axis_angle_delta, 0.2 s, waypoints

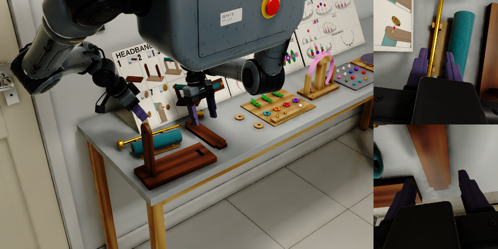R 366 -222 73, -31 -1 -95, 5 -100 0, 68. L 455 -28 117, -5 -50 -86, -99 10 0, 26. Base. Camera -713 546 909, 70 -45 -55, -56 -83 -3

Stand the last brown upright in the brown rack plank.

right position: 0.0 0.0 -0.3; rotation: 0.06 -0.53 0.85 0.1
left position: 0.0 0.0 0.0
base: 0.0 0.0 0.0
